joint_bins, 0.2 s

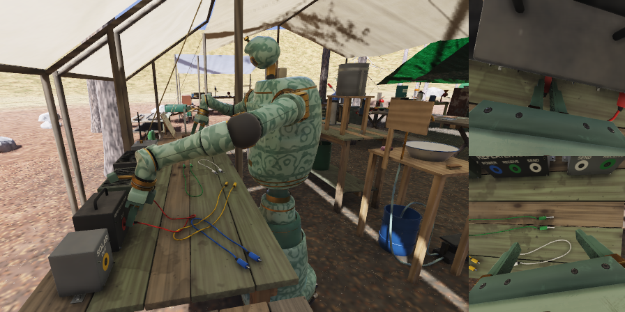R joints 22 72 -8 137 105 -107 68, 394 -324 183, 37 11 -92, 24 -97 -2, 110. L joints 89 47 -103 75 92 -60 52, 623 338 54, 38 -1 -92, -1 -100 1, 12. Torso joints 341. Base. Camera 428 1016 447, -19 -94 -29, -98 20 -1

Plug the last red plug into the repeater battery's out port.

129 128 127 128 128 128 128 255 128 126 129 124 130 128 125 1 128 128 128 128
